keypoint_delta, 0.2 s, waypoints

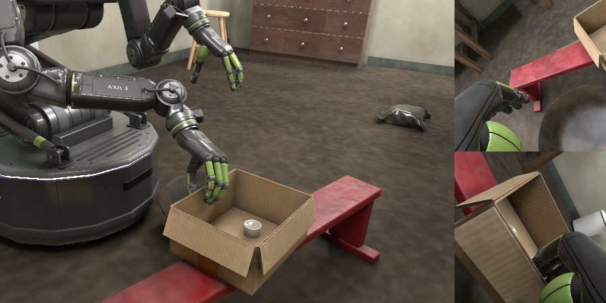R -18 414 725, -5 93 -37, 90 -12 -42, 27, tips 15 21 124, 21 62 126, 4 64 125, -12 65 122, -27 71 110. L -19 247 1026, 0 100 0, -91 0 41, 96, tips 15 12 123, 21 -106 124, 4 -106 125, -13 -107 122, -28 -104 102. Camera 690, 3 39 92, 100 -6 0

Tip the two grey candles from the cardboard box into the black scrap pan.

R500500500504499498496500502t500499500i500493500m500495500r500494500l500495500 L500500500
